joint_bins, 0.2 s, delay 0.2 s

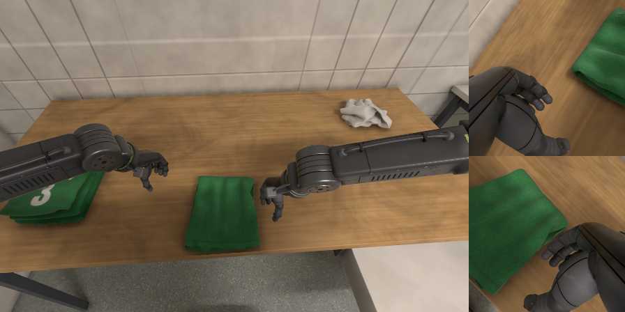R joints 98 44 -119 126 61 -53 81, 405 -87 923, -32 9 -94, 92 28 -28, 45, tips 12 10 104, 18 69 105, 3 68 105, -11 69 102, -23 71 92. L joints 71 63 -85 116 61 -57 40, 484 206 932, -14 -1 -99, -93 35 13, 45, tips 12 -11 105, 18 -68 105, 3 -68 105, -11 -69 102, -23 -70 92. Torso joints 751. Base. Head 0 48. Camera 133 1 1419, 67 0 -74, 0 -100 0

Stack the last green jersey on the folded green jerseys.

129 124 129 110 138 130 110 142 128 128 128 128 128 128 128 128 128 128 128 128 128 128 128 128 128 128 128 128 128 128 144 128 128 128 128 128 128 128 128 128 128 128 128 128 128 128 128 128 128 128 128 128
